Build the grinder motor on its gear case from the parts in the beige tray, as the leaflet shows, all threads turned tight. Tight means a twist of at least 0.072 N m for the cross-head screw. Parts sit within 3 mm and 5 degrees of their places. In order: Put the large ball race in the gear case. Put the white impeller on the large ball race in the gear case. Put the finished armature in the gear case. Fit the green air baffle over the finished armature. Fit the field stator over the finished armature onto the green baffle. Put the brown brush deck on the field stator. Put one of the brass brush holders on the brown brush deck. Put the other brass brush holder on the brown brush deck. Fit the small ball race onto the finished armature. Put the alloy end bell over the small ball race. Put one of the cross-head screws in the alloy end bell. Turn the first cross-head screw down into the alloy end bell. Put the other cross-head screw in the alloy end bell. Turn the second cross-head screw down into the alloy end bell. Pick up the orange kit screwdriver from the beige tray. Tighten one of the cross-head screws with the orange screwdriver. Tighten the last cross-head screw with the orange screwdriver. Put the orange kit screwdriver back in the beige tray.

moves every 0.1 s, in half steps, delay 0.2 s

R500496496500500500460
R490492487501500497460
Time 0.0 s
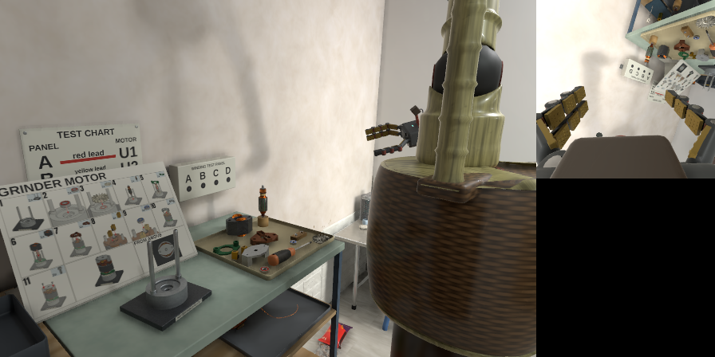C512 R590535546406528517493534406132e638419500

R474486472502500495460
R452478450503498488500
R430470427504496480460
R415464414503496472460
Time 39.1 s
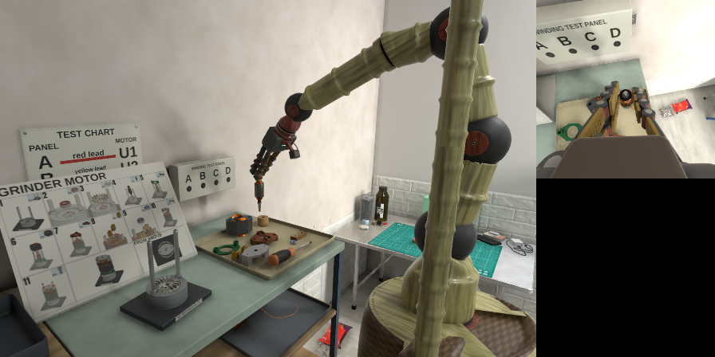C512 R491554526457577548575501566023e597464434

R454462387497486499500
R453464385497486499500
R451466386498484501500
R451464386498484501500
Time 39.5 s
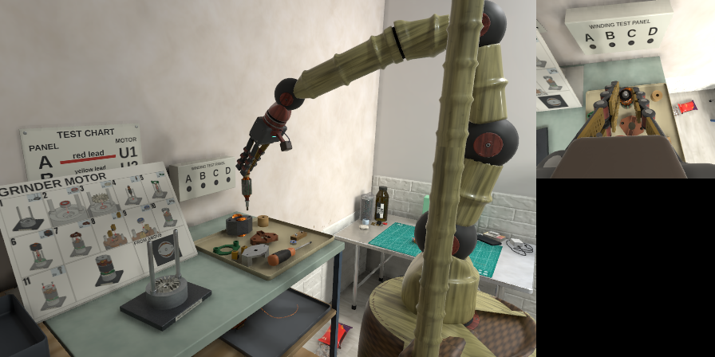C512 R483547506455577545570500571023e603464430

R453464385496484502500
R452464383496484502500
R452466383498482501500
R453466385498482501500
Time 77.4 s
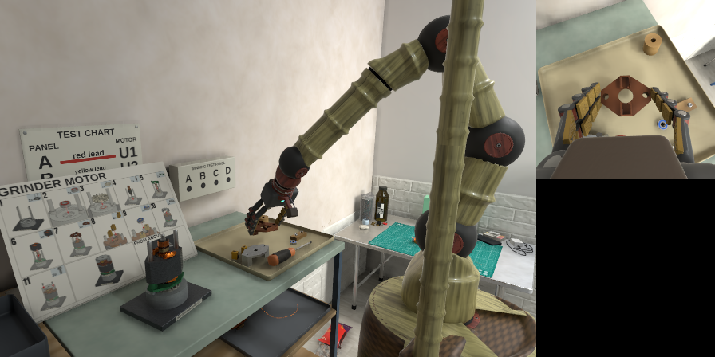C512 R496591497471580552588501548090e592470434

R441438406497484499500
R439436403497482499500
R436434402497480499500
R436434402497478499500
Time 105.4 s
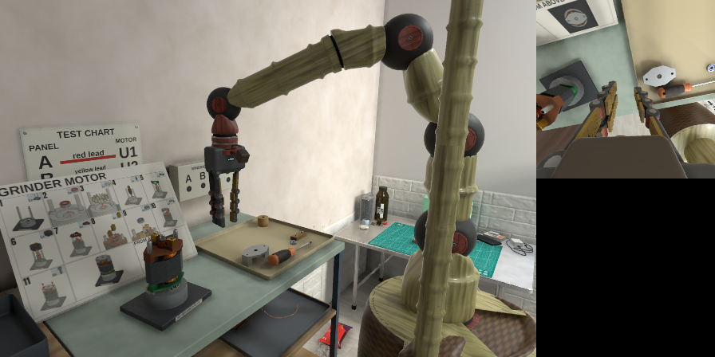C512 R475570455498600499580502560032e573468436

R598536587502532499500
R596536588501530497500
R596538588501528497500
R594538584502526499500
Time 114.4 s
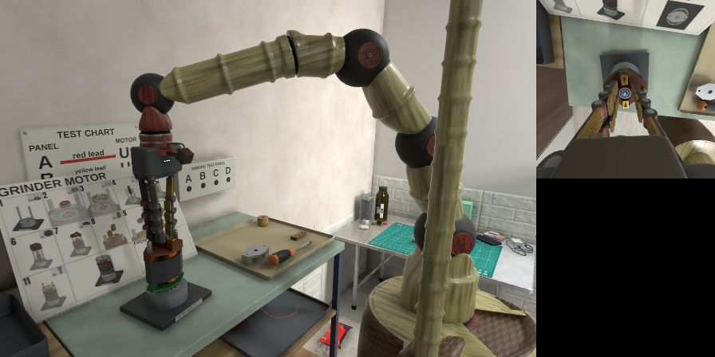C512 R443564418499600499551501586030e546478426

R504472498
R505446502500500500540
R518424514504502503540
R533424529504502505540
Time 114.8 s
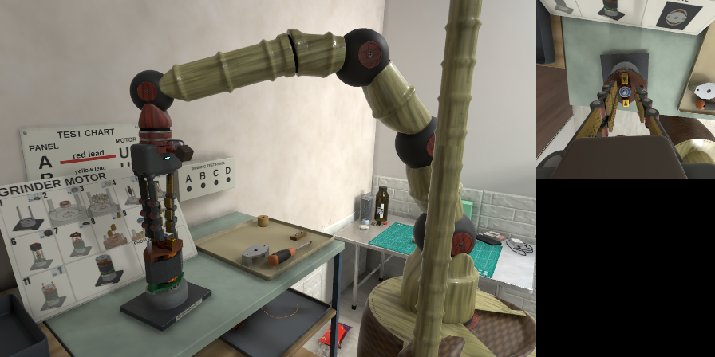C512 R443563418499600499551501586031e547477426

R551450542507504510540
R562494553510504513540
R572534564514506516540
R578556572515508517540
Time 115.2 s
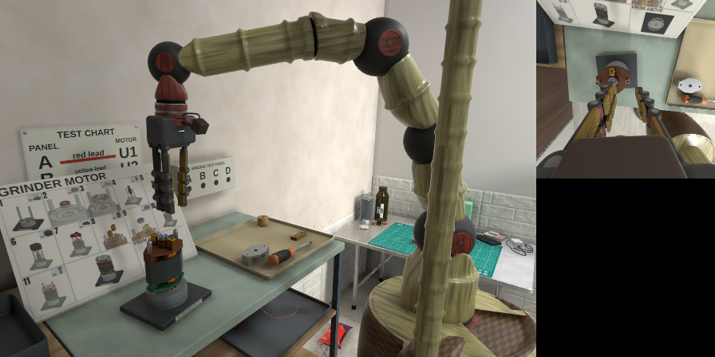C512 R448549423495600502553501585036e556472428

R582564576516508521540
R585564577517508523540
R586564575517508523535
R586564575517508523500e582494501
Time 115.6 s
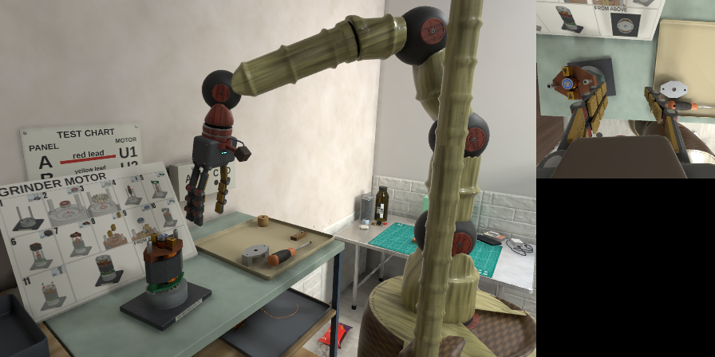C512 R466562440480597515558500582074e577467430

R584566576516508521500e575498500
R581566575516508519500e562504500
R572570568512506516500e541508498
R558570557508504512500
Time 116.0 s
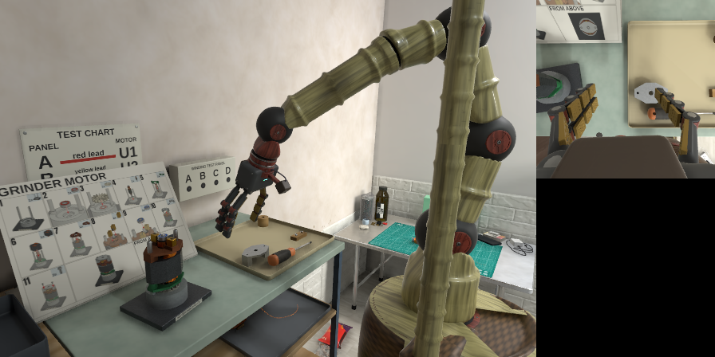C512 R483576456466590527563500578104e596465431

R533560538
R511546519
R500524509
hold
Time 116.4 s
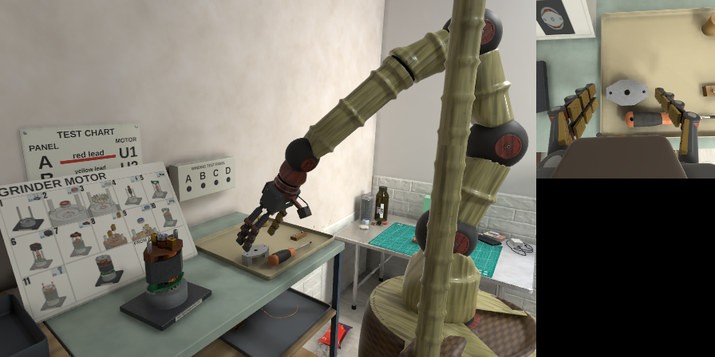C512 R492590466461586531564502576104e601467431

R503496501503500501500
hold
hold
hold
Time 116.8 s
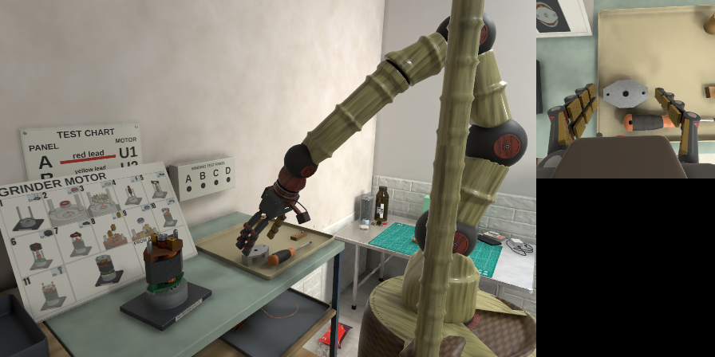C512 R492593467461586532565501576104e599468431

hold
R501508502
R499520503
R499526503
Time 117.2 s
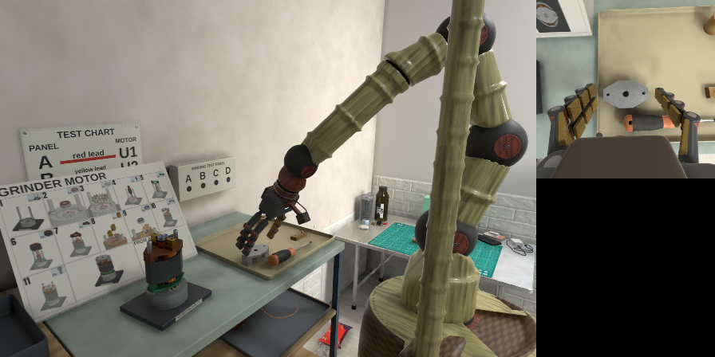C512 R492593467461586533565500576104e599468431

R499520503
R501508502
hold
hold
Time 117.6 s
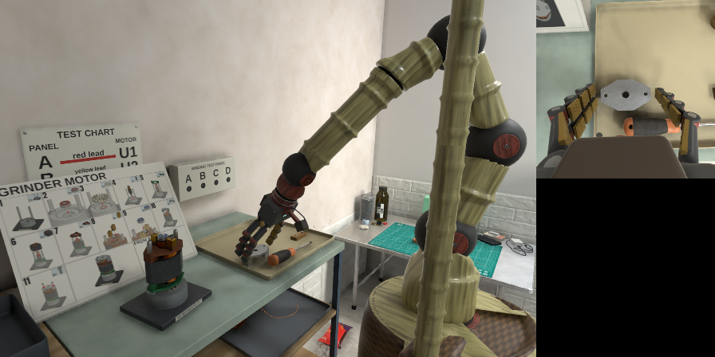C512 R491598467461586533565500576104e595469432

R502498499500500500473
R502498499
hold
hold
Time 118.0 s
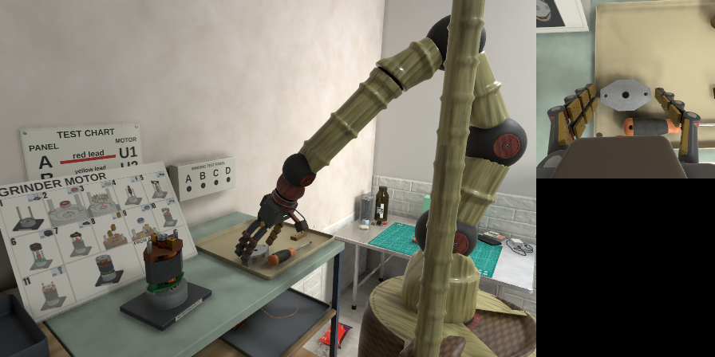C512 R491598467461586533565500576104e595470432

hold
hold
hold
hold
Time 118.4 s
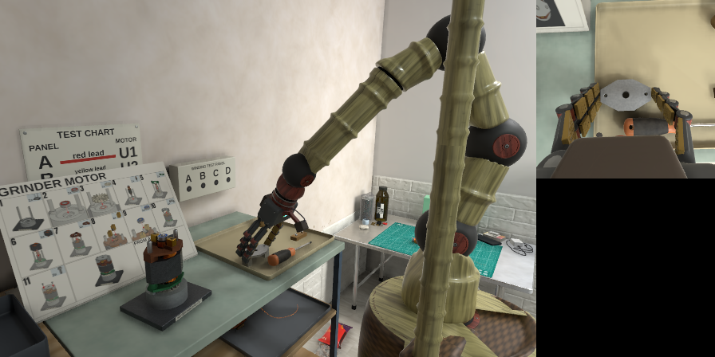C512 R491598467461586533565500576090e595470432

R503494501
R503478501
R503462501
R502454499
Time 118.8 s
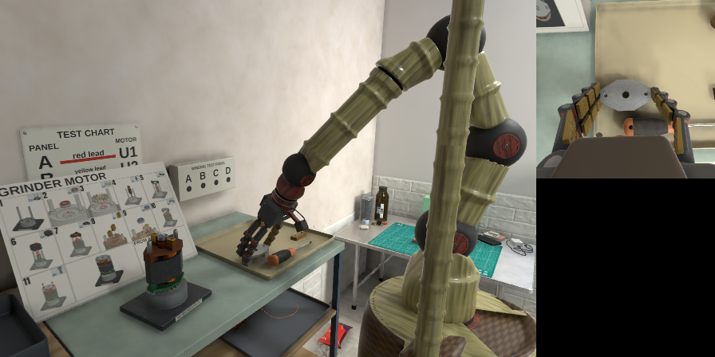C512 R491598467461586533565500576090e595470432

R504458498
R502474499
R503488501
hold
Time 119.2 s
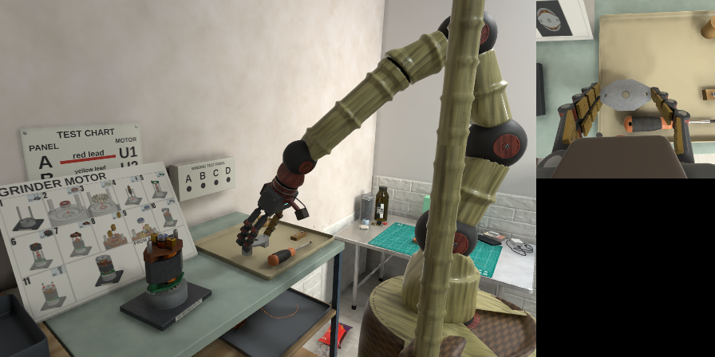C512 R491590467461586532564500576090e599468431

hold
R492482488
R479466474
R462446456500498500500
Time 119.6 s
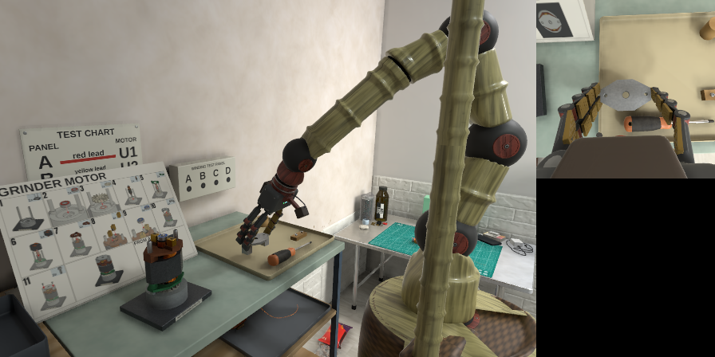C512 R491589467461586532565500576090e600467431

R450432444500496500500
R442420437498494501500
R438416434498494501500
R437416432498492501500
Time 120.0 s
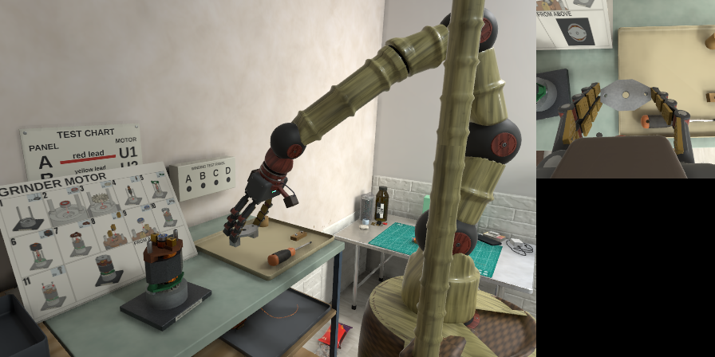C512 R482578458461586532563500577090e599466431

R437416432498492501500
R437416432498492501500
R437416432498492501500
R438416434501494502500
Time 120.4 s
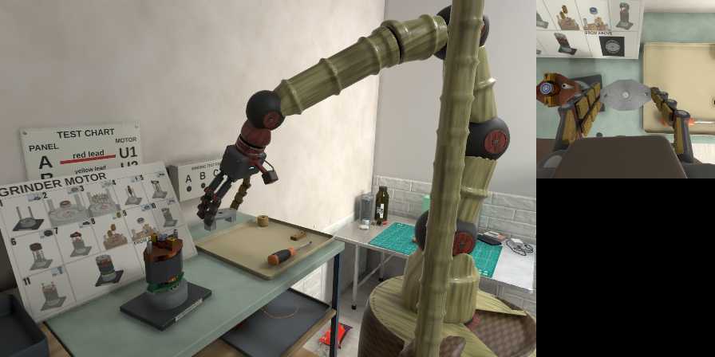C512 R469561443459586530559500580090e595465430

R440418433501494502500
R442424437499494503500
R446436441498494501500
R455474450498494501500
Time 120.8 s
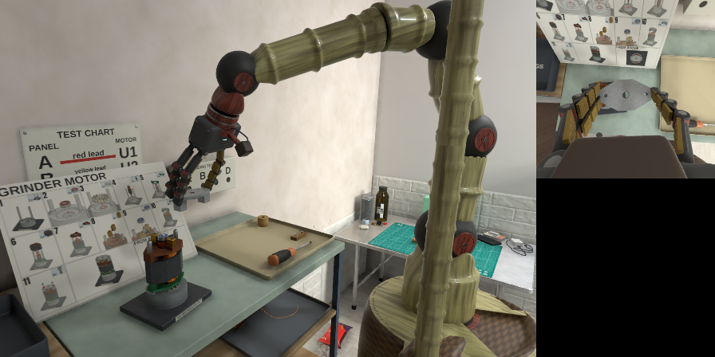C512 R455544429458587528556500583090e586465428

R465516459501494502500
R475558470
R483576477499496503500
R492570488
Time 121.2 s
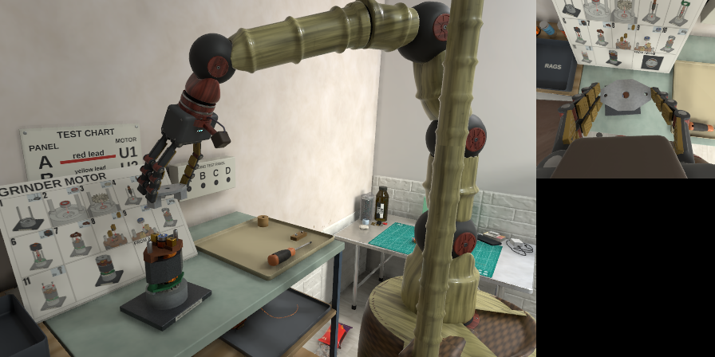C512 R446542419457586526553500585090e577466425

R500546496
R504522500
R504506500500500500500
hold
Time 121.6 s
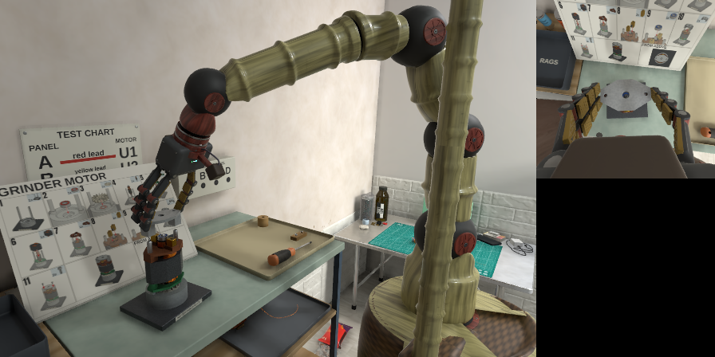C512 R444555417456586525551501586090e572468423

hold
hold
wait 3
R504500500
R504502500
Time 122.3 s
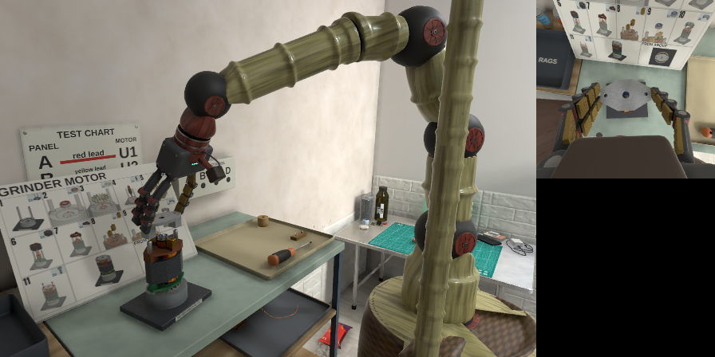C512 R444556417457586525552501586090e572468423

R504504500
R502504499
R502506499
R502508499
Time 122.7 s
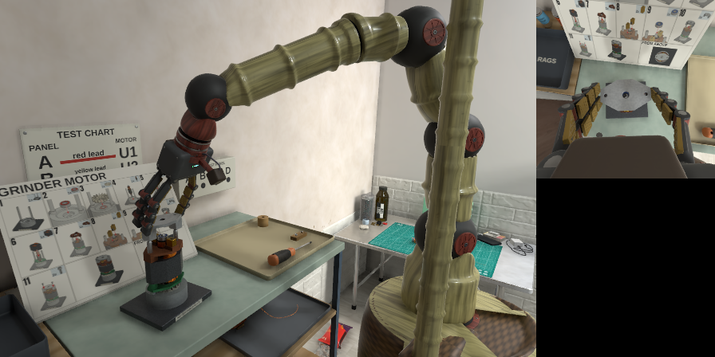C512 R444557417457586525552501586090e571469423

R504508500
R504508500
R504508500
R504508500
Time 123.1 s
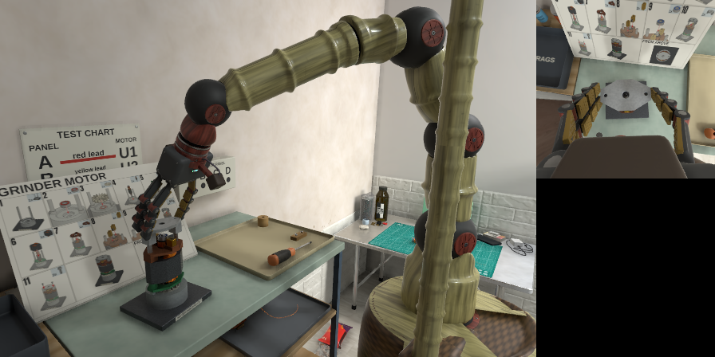C512 R444559417457586526552501586090e571469423

R502508499
R502506499
R502506499
R504508500
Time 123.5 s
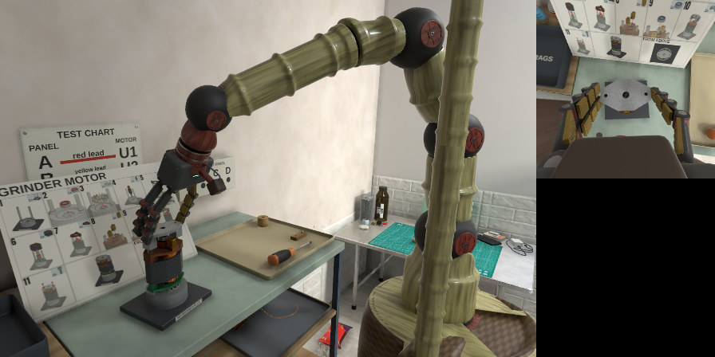C512 R443562417457586526552501586090e570469423

R504508500
R504504500
hold
hold
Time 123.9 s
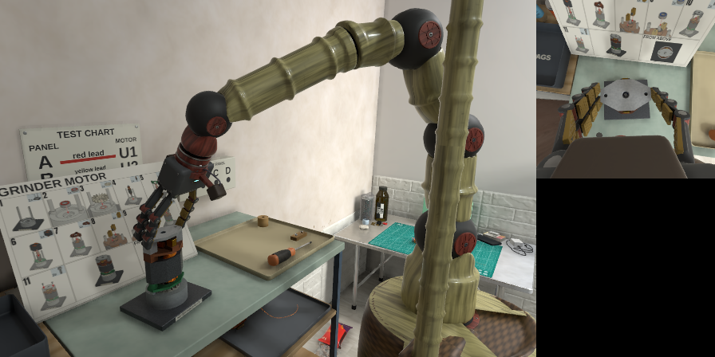C512 R444564417457586526552501586090e569470423

hold
R504494500500500500510
hold
hold
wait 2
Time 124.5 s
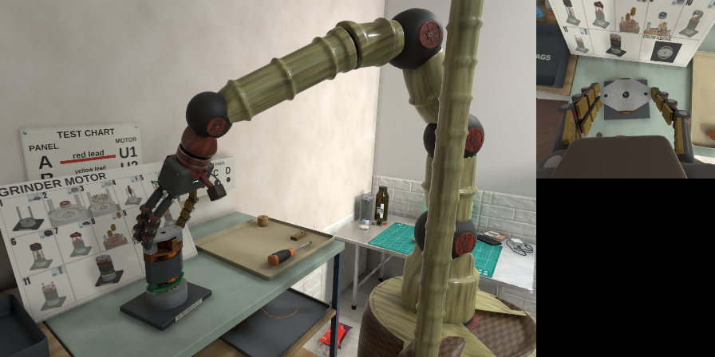C512 R444564417457586526552500586091e570470423

hold
hold
hold
R509474496
R519450493500500500460
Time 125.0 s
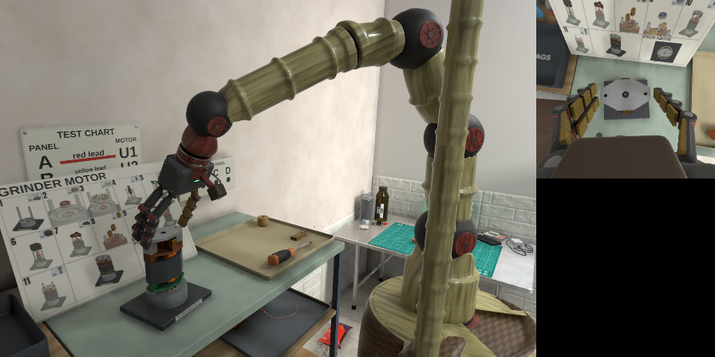C512 R444564417457586526552501586100e570470423

R531424495500498500460
R541418507501496497460
R553426537503488492500
R565448569505480487500
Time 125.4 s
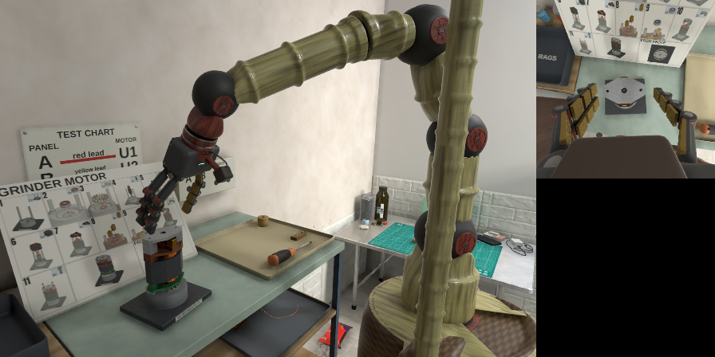C512 R448553416456586525551500586100e575468424

R575490591507472481460
R580526595507468477460
R580548595506464475460
R580550595508460474460
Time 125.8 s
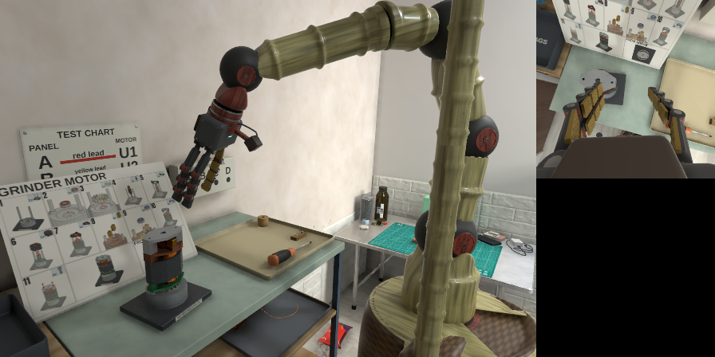C512 R462547431461589522535493593077e588464429

R583552598508456474460
R583552598505454473462
R583552598503452474500
R581552597503450474500
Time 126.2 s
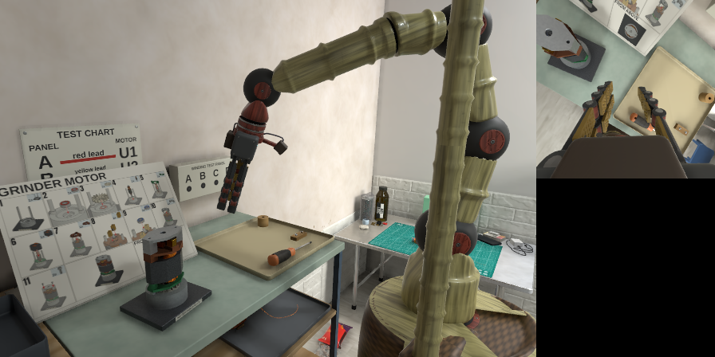C512 R478558451471595515504485599041e597464431

R583552598502450475500
R583550598501452478500
R583550598499454478500
R582552596500456480500
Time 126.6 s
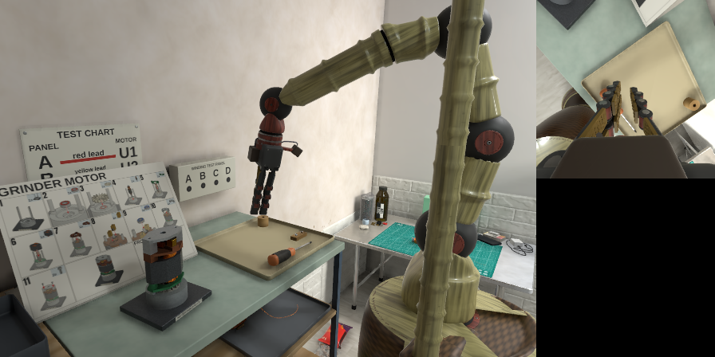C512 R494569471483598508466487593017e597464432

R581552597499460483500
R581552597498464486500
R574556587497472488500
R562562571498478490500
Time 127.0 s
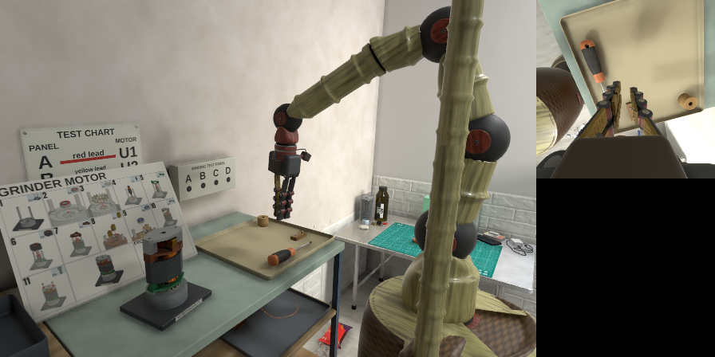C512 R508579489493600503440494580017e593465436

R538558544
R517546518503496496500
R506526504
hold
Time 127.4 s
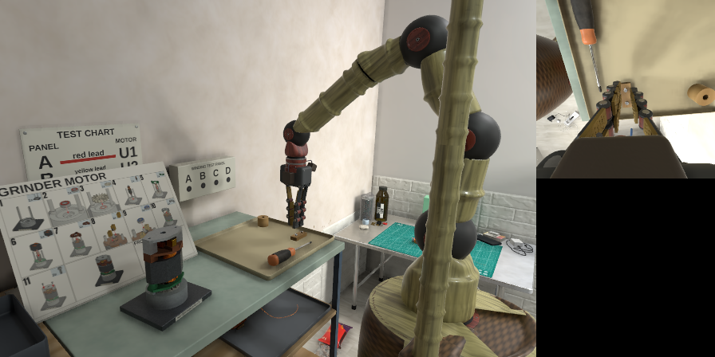C512 R520592504499600499428500569017e587467444

hold
hold
hold
hold
hold
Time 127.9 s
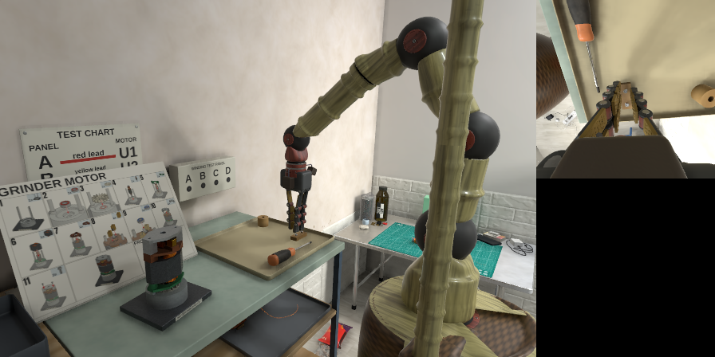C512 R521595504499600500428500569017e585468446

R504510498
R503520496
R503524496
R502518499
R502510499
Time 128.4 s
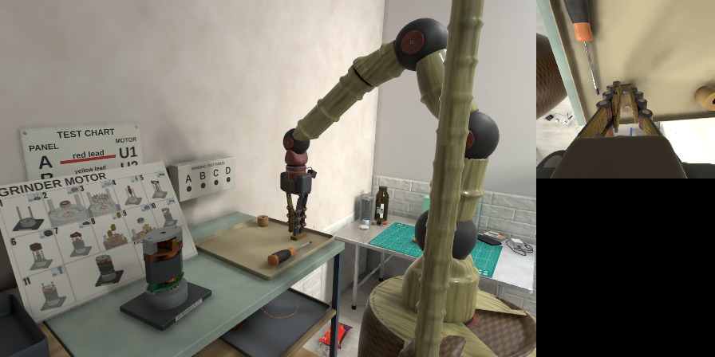C512 R521598504499600500428500569017e584468446

hold
hold
R504498500501500502484
hold
hold
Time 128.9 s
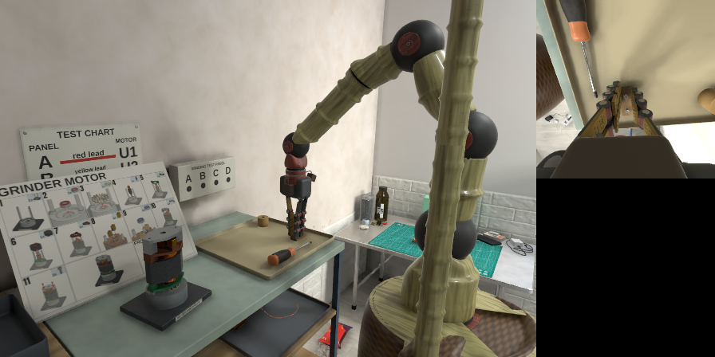C512 R520600504499600500428500569017e583469447

hold
hold
R502496499
R502496499
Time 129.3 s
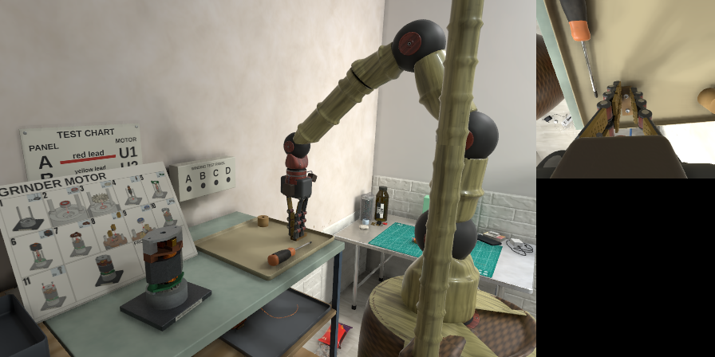C512 R521600504499600500428499569013e583469447

hold
R502494499
R503480501
R503462501
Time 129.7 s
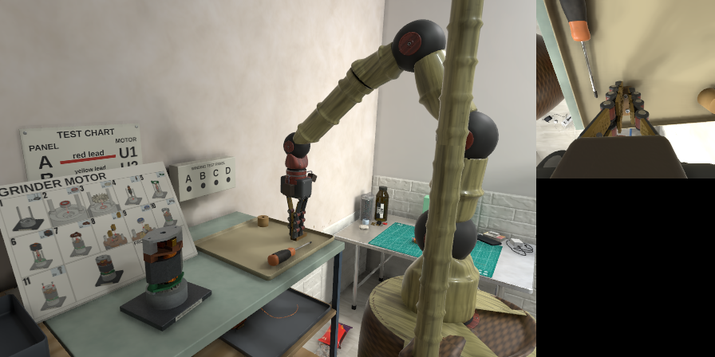C512 R521600503499600500428499569008e583469447

R503454501
R504458498
R502474499
hold
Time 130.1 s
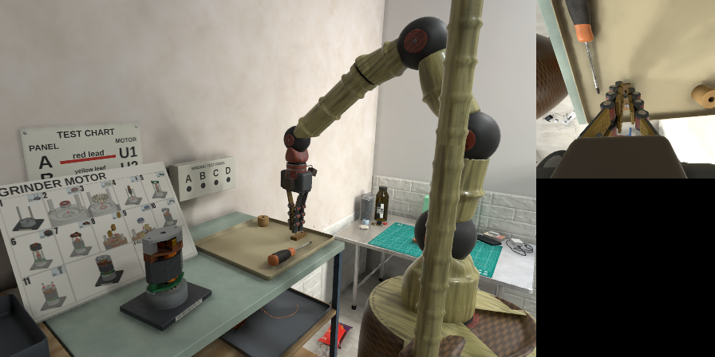C512 R521594504498600501428498569008e586468445

hold
hold
R490488483500494500500
R474476464500488500500
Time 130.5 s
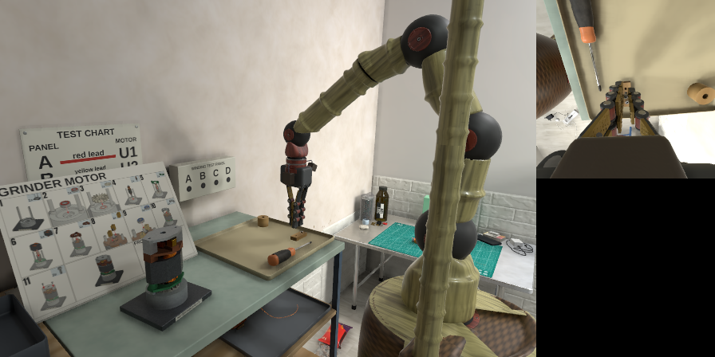C512 R520591504499600500428499569008e587467444

R453462442500478500500
R437454426500468500500
R427450415498458501500
R425448409498450501500
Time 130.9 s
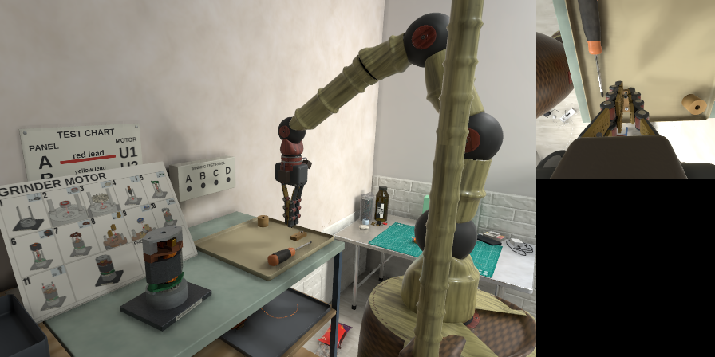C512 R515587497499600501422499563008e587467441

R423446410496444502500
R425446409496440502500
R425446409496438502500
R425446409498436501500
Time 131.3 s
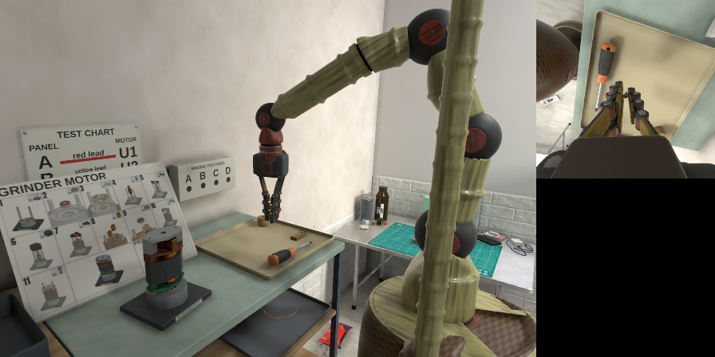C512 R501578481500600501407499538008e586466438

R425446411498434501500
R426448413498434501500
R428448412498434501500
R427448410498436501500
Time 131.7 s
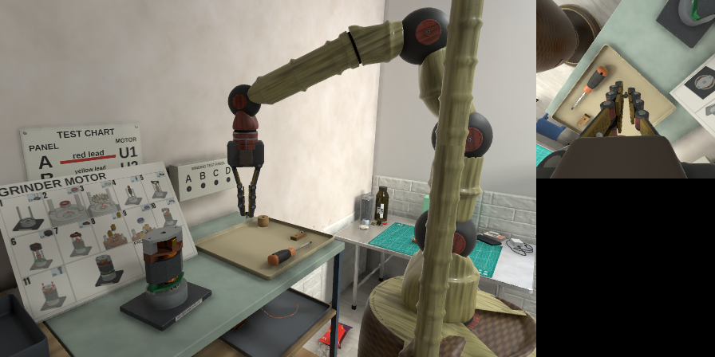C512 R483566460500600501401500488008e580466436

R425446409496436502500
R425446409496436502500
R425446409498440501500
R425448409498444501500
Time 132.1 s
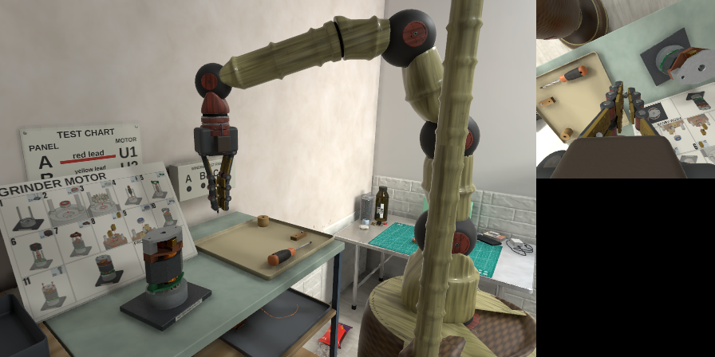C512 R467556441499600501417500445008e570468433

R425458411498448501500
R430474416498454501500
R439512427499464503500
R450546440499472503500
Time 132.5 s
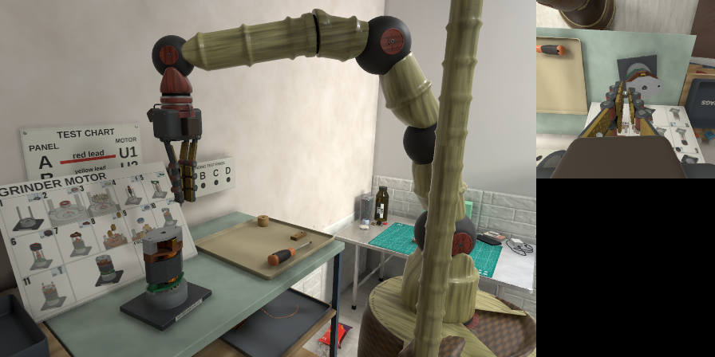C512 R451545422500600500446500416008e555472428

R470558465498484501500
R489546485498494501500
R502524499
hold
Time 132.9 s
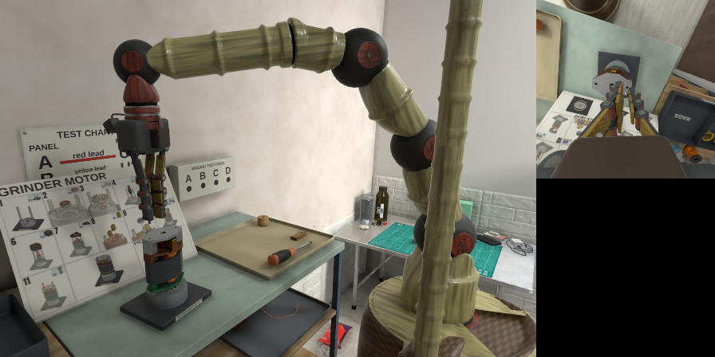C512 R440552409500600500464500407008e544478423

hold
hold
hold
hold
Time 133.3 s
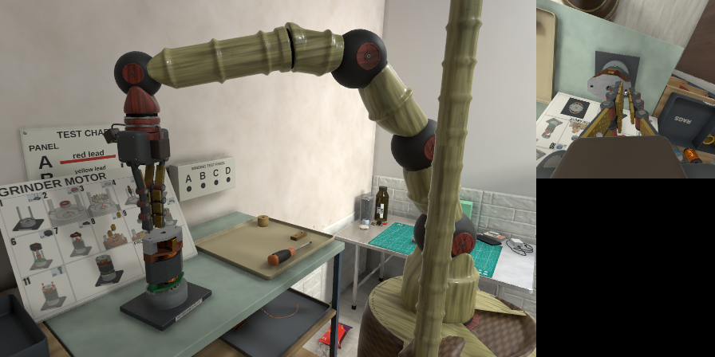C512 R440555409499600500465499406008e544479423

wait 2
R503498501
R502502499
R504504498
R504504500
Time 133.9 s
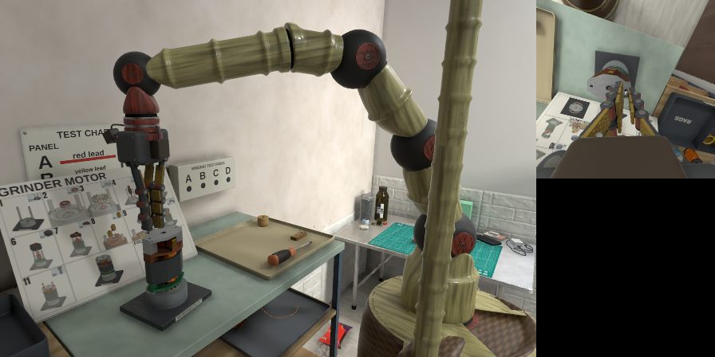C512 R440556409499600500465499407008e544479423

R504504500
R504506500
R504506500
R504506500
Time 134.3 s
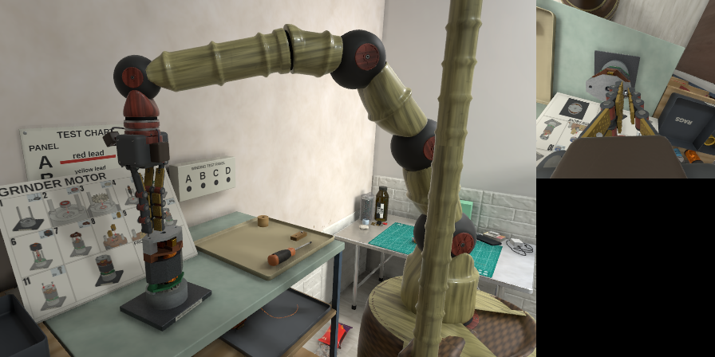C512 R440557409499600500465499407008e544479423

R504506498
R504506498
R502506499
R503504501
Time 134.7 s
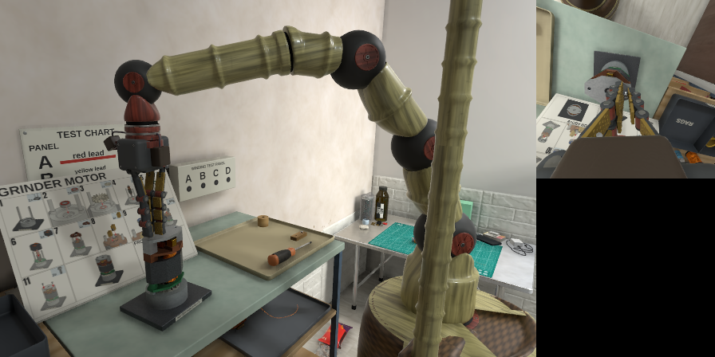C512 R440559409499600500465499407008e544479423

hold
R504498500
hold
hold
